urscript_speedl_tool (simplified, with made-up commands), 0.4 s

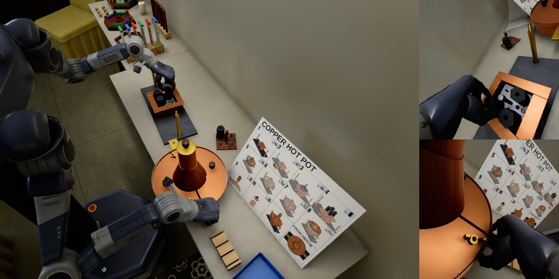R -17 912 379, 2 100 1, 91 -2 41, 37, tips 15 11 124, 15 83 126, 7 43 74, -10 40 66, -22 39 60. L -202 850 967, -2 100 0, -99 -2 11, 14, tips 15 -27 124, 15 -67 125, 6 -45 63, -10 -42 56, -22 -42 51. Base. Camera 1741, 0 79 62, 100 1 0

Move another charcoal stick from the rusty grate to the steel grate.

right: speedl(in_tool([0.000, 0.000, 0.000, 0.00, 0.00, 0.00]), a=5)
right: rq_move(158)
right: set_thumb([0.000, 0.000, 0.000])
right: set_index([0.000, 0.000, 0.000])
right: set_middle([0.000, 0.000, 0.000])
right: set_ring([0.000, 0.000, 0.000])
right: set_little([0.000, 0.000, 0.000])
left: speedl(in_tool([0.000, 0.000, -0.022, 0.00, 0.00, 0.00]), a=5)
left: rq_move(198)
left: set_thumb([-0.002, 0.033, 0.004])
left: set_index([0.000, -0.028, 0.004])
left: set_middle([0.000, 0.000, 0.000])
left: set_ring([0.000, 0.005, 0.000])
left: set_little([0.000, 0.000, 0.000])
set_base([0.000, 0.000, 0.000])
